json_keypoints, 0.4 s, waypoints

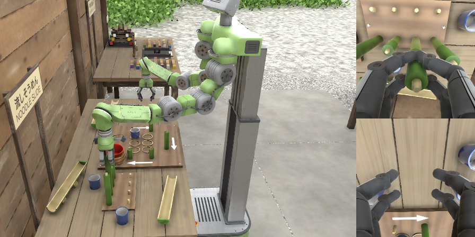R 440 -450 131, 0 0 -100, -100 0 0, 51, tips 19 -33 147, 18 34 146, -18 34 146, -18 -34 147. L 613 400 200, 0 0 -100, 0 100 0, 0, tips 19 5 145, 18 -5 145, -18 -5 144, -18 6 144. Base. Camera 422 1646 1086, -9 -88 -47, -100 8 3
{"right": {"points": [440.4, -450.1, 251.4, 476.0, -450.4, 131.4, 404.9, -450.0, 131.4], "thumb": [18.7, -33.4, 146.6], "index": [18.4, 33.8, 146.2], "middle": [-18.4, 33.9, 146.3], "ring": [-18.4, -33.9, 146.5]}, "left": {"points": [613.3, 400.2, 320.3, 612.9, 410.0, 200.3, 612.8, 390.0, 200.3], "thumb": [19.2, 5.0, 145.4], "index": [18.4, -5.2, 145.4], "middle": [-18.4, -4.6, 144.5], "ring": [-18.4, 6.2, 144.0]}, "base": [0.0, 0.0, 0.000]}

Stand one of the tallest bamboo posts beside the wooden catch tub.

{"right": {"points": [440.4, -450.2, 251.3, 476.2, -450.5, 131.4, 404.7, -450.1, 131.3], "index": [18.4, 34.5, 146.3], "middle": [-18.4, 33.6, 146.3], "ring": [-18.4, -34.2, 146.6]}, "left": {"points": [608.8, 397.5, 365.0, 608.5, 407.5, 245.0, 608.5, 387.0, 245.1], "thumb": [18.5, -23.3, 126.5], "index": [18.4, 32.6, 116.1], "middle": [-18.4, 31.8, 117.2], "ring": [-18.4, -29.0, 118.8]}, "base": [-0.2, -0.1, 0.000]}
